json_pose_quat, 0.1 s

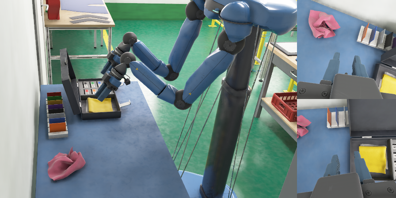R 555 -169 280, 57 10 -82, 18 -98 0, 34. L 604 17 253, 60 13 -79, 21 -98 0, 30. Base. Camera 771 1483 1102, -23 -83 -50, -97 23 8
{"right": {"position": [0.555, -0.169, 0.280], "rotation": [0.026, -0.950, -0.085, -0.301], "gripper": 0.034}, "left": {"position": [0.604, 0.017, 0.253], "rotation": [0.033, -0.940, -0.099, -0.324], "gripper": 0.030}, "base": [0.000, 0.000, 0.000]}

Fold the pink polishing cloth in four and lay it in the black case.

{"right": {"position": [0.554, -0.171, 0.281], "rotation": [0.027, -0.949, -0.084, -0.301]}, "left": {"position": [0.603, 0.015, 0.254], "rotation": [0.034, -0.940, -0.099, -0.325]}, "base": [0.019, 0.048, 0.001]}
